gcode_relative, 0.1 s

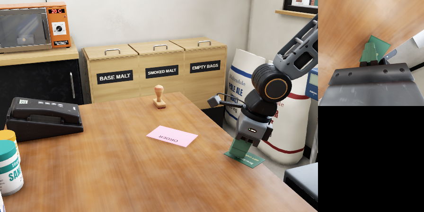R 206 321 18, 16 26 -95, 84 -54 -1, 0. Camera -366 703 419, 88 -28 -39, -31 -95 -2

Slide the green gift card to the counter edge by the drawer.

G91 G1 X0.1 Y-0.4 Z0.0 A-0.2 B0.1 C0.0 S1.2
